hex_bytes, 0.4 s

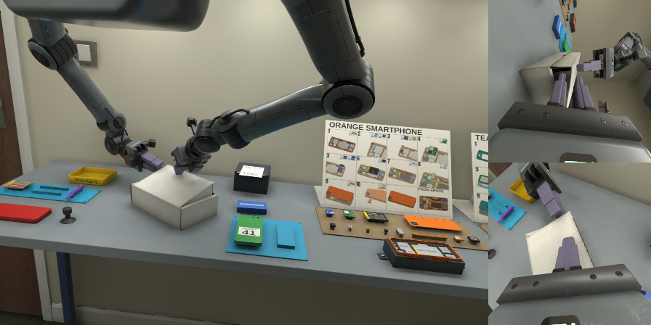R -173 342 952, -47 66 58, 78 0 63, 0. L -248 361 1013, 82 17 -54, -6 -92 -38, 18. Base. Camera 458, 2 31 95, 100 -7 0

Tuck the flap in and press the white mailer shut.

7B882F854800800800FFF7ED82767F81E7EB831CF7800800800
